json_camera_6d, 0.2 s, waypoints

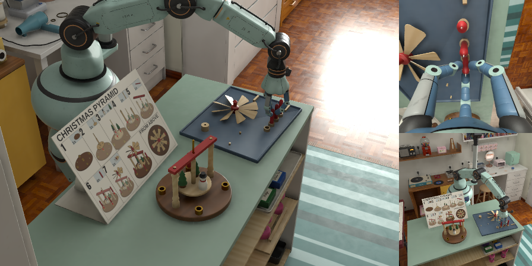R 259 -78 1881, 0 81 59, 42 54 -73, 14, tips 0 -14 146, 13 8 146, -13 8 146. Base. Camera 1114, 0 -81 -59
{"arm": {"position": [0.259, -0.078, 1.881], "rotation": [0.906, -0.249, 0.342, 0.424, 0.536, -0.730], "gripper": 0.014, "thumb": [0.000, -0.014, 0.146], "index": [0.013, 0.008, 0.146], "middle": [-0.013, 0.008, 0.146]}, "base": [0.000, 0.000, 0.000]}

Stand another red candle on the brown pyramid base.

{"arm": {"position": [0.259, -0.078, 1.881], "rotation": [0.906, -0.249, 0.342, 0.424, 0.536, -0.730], "gripper": 0.000, "thumb": [0.000, -0.011, 0.145], "index": [0.008, 0.004, 0.145], "middle": [-0.008, 0.005, 0.145]}, "base": [0.000, 0.000, 0.000]}
